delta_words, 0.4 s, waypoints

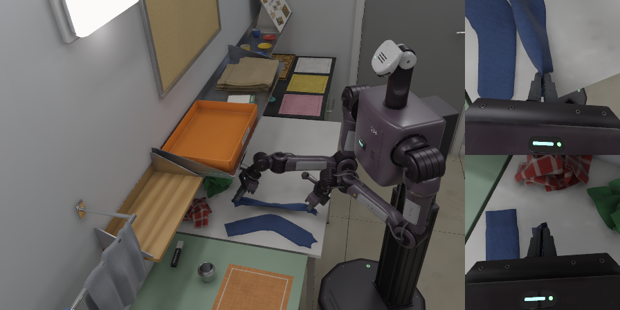R -82 1244 1361, -55 83 -12, -22 0 98, 3. L 230 1247 1276, -27 93 25, 69 0 73, 4. Base. Camera 1324, -5 59 80, 100 8 0

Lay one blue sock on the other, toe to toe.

R left 26 down 9 near 89 tipright 1 close 3 L left 28 down 9 near 91 tipnear 2 tipright 2 open 2 B500500500
